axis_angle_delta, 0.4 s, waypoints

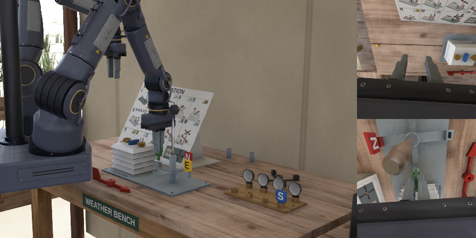R 414 -72 106, 0 0 -100, -96 -26 0, 5. L 402 300 315, 0 0 -100, 21 -98 0, 34. Base. Camera -310 -1598 533, 45 87 -19, 89 -46 0

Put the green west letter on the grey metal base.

right position: 0.1 -0.1 -1.1; gripper: 0.0
left position: 0.0 0.0 0.0
base: 0.0 0.0 0.0
